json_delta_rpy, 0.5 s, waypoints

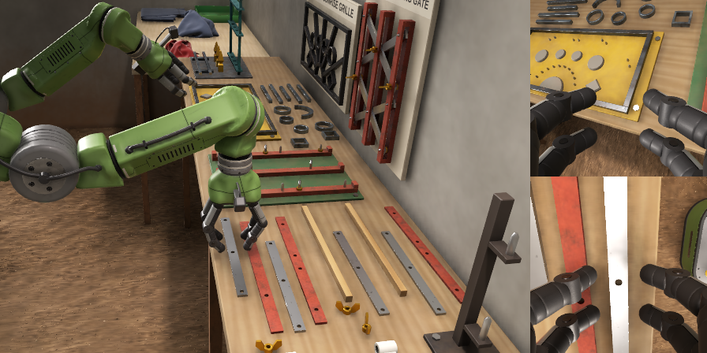R 603 -121 886, 0 0 -100, -100 -1 0, 33, tips 18 -24 147, 18 25 146, -18 25 146, -18 -24 147. L 532 362 1040, 62 45 -64, 32 -89 -31, 36, tips 18 26 147, 18 -26 147, -18 -26 147, -18 26 146. Base. Camera 496 -925 1447, 17 87 -46, 98 -17 5

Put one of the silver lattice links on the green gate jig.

{"right": {"position": {"x": 0.2, "y": 0.6, "z": -22.4}, "grip": 0.12, "thumb": {"thumb_x": 0.0, "thumb_y": 10.2, "thumb_z": 0.0}, "index": {"index_x": 0.0, "index_y": -9.4, "index_z": 0.0}, "middle": {"middle_x": 0.0, "middle_y": -9.4, "middle_z": 0.0}, "ring": {"ring_x": 0.0, "ring_y": 11.8, "ring_z": 0.0}}, "left": {"position": {"x": 0.0, "y": -0.3, "z": -0.3}, "grip": 0.29, "index": {"index_x": 0.0, "index_y": -0.2, "index_z": 0.3}, "middle": {"middle_x": 0.0, "middle_y": -0.2, "middle_z": 0.3}, "ring": {"ring_x": 0.0, "ring_y": -0.7, "ring_z": 0.3}}}
